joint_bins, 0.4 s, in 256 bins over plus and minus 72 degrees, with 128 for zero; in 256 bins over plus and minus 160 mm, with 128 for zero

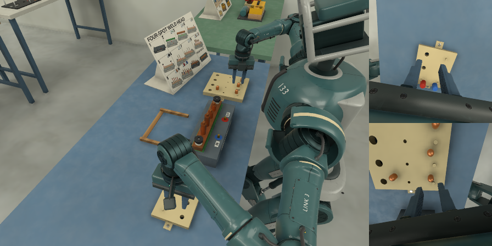R joints 124 82 -118 138 -83 90 -51, 295 -300 94, 0 0 -100, -97 -26 0, 30. L joints 113 90 -102 122 -85 100 -58, 329 402 121, 0 1 -100, 100 1 0, 35. Torso joints 349. Base. Camera 184 723 736, 26 -69 -68, -94 -35 -1

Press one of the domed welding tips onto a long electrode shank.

124 129 126 128 123 125 127 71 128 128 128 128 128 128 128 82 128 128 128 128
